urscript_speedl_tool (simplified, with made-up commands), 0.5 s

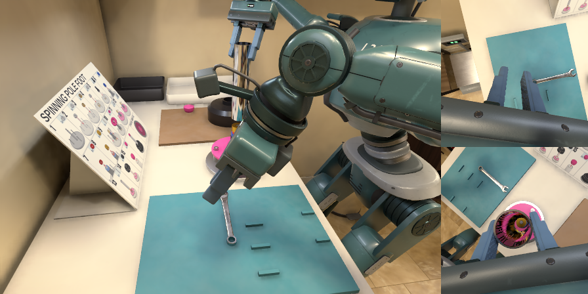R 55 146 694, -26 87 -42, -86 -1 51, 45. L -5 243 293, -48 87 14, 30 1 95, 21. Base. Camera 477, 0 52 86, 100 0 0

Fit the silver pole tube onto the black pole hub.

right: speedl(in_tool([-0.001, 0.000, 0.013, 0.00, 0.00, 0.01]), a=5)
right: rq_move(174)
left: speedl(in_tool([0.000, 0.000, 0.000, 0.00, 0.00, 0.00]), a=5)
left: rq_move(206)
set_base([0.000, 0.000, 0.000])
